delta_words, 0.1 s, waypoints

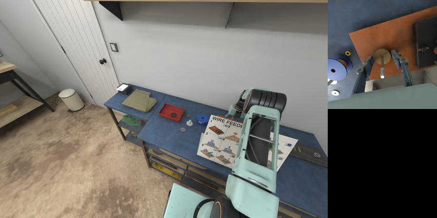R 514 701 527, 1 100 1, 91 0 -41, 64. Base. Camera 1543, 0 71 70, 100 0 0

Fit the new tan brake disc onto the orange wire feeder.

R right 0 ccw 1 open 5 B500501500
